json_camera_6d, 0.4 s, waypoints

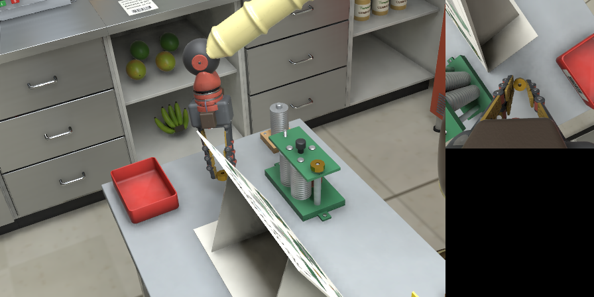R -2 50 1424, 16 90 42, -97 7 23, 29. Base. Camera 968, -9 -79 -60
{"arm": {"position": [-0.002, 0.050, 1.424], "rotation": [-0.179, 0.441, -0.880, -0.971, 0.066, 0.231], "gripper": 0.029}, "base": [0.000, 0.000, 0.000]}

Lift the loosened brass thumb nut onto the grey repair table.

{"arm": {"position": [0.033, 0.024, 1.456], "rotation": [-0.656, 0.434, -0.617, -0.751, -0.302, 0.587], "gripper": 0.020}, "base": [0.000, 0.000, 0.000]}
